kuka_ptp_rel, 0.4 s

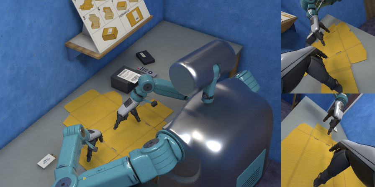R joints 45 16 -46 97 51 -76 -17, 470 -10 902, 0 0 -100, 38 93 0, 72, tips 15 -12 123, 16 105 124, 6 43 74. L joints 59 57 -67 106 86 -53 -28, 452 195 909, 0 0 -100, -37 93 0, 70, tips 15 11 123, 16 -104 124, 6 -44 75. Torso joints 332. Base. Camera -431 811 2138, 53 -54 -65, -71 -70 -1

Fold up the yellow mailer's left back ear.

R: PTP_REL {A1 -2.57, A2 -0.22, A3 -0.97, A4 -3.57, A5 -0.59, A6 4.78, A7 -3.58}
R: GRIP(71.4)
L: PTP_REL {A1 1.40, A2 -4.01, A3 -0.01, A4 -6.15, A5 2.04, A6 -2.49, A7 -5.65}
L: GRIP(42.5)
L: SET_thumb({thumb_x 0.2, thumb_y -14.7, thumb_z -5.6})
L: SET_index({index_x -0.5, index_y 18.5, index_z -11.7})
